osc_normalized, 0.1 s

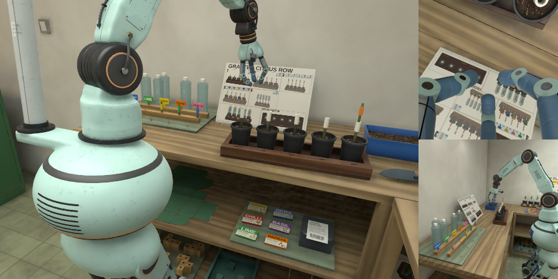R 509 -243 253, 23 -18 -96, 17 97 -14, 28, tips 0 -22 146, 19 11 147, -19 11 147. Base. Camera -594 -481 474, 86 33 -39, 36 -93 2

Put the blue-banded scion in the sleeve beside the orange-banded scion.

[0.025, 0.143, -0.028, -0.001, -0.010, 0.030, 0.61, 0.000, 0.000, 0.000, 0.000, 0.000, 0.000, 0.000, 0.000, 0.000, 0.000, 0.000, 0.000]
